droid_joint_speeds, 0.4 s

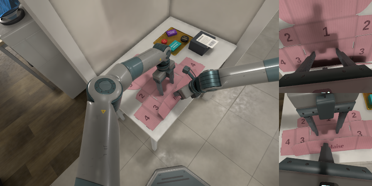R joints 89 32 -110 110 -118 52 -117, 627 -67 843, 33 28 -90, 45 -88 -11, 0. L joints 86 3 -109 54 -69 72 -93, 691 -29 817, -15 -13 -98, 65 -76 0, 90. Torso joints 699. Base. Camera 288 115 1539, 48 2 -88, -14 -99 -10

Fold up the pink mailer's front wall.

[0.09, 0.05, -0.03, 0.05, 0.20, 0.10, -0.10, 1.00, 0.00, 0.00, 0.00, -0.01, 0.00, 0.00, -0.01, 0.30, 0.000, -0.001, 0.000, 0.001]
